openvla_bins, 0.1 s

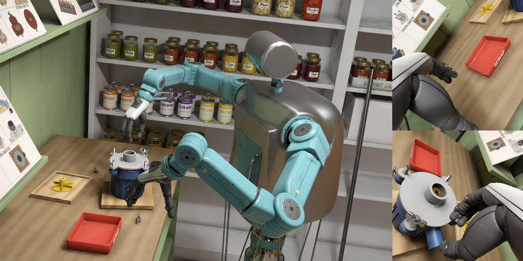R -226 22 1899, -10 93 35, -63 21 -75, 36, tips 15 21 124, 24 72 125, 6 72 125. L -117 200 1368, -9 93 35, 89 24 -39, 96, tips 15 12 123, 21 -106 124, 4 -106 125. Base. Camera 1760, 9 -93 -35

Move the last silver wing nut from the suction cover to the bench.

138 130 121 129 126 129 95 128 128 128 128 128 128 128 128 128 128 128 128 128 128 128 255 128 128 128 128 128 128 128 128 128 128 128 128
